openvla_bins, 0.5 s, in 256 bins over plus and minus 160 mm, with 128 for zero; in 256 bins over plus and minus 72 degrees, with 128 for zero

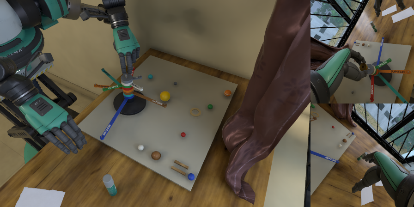R -248 84 560, 0 67 74, 86 37 -34, 96, tips 15 -12 123, 21 106 124, 4 106 125, -13 107 122, -28 104 102. L -110 -129 725, 0 67 74, -37 -69 62, 21, tips 15 -29 124, 24 -65 125, 6 -66 125, -10 -43 56, -22 -42 51. Base. Camera 641, 0 -68 -74

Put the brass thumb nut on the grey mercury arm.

128 128 128 128 128 128 255 128 128 128 128 128 128 128 128 128 128 128 128 128 128 128 128 131 131 128 128 128 16 128 128 128 128 128 128 128 128 128 128 128 128 128 128 128 128 128 128
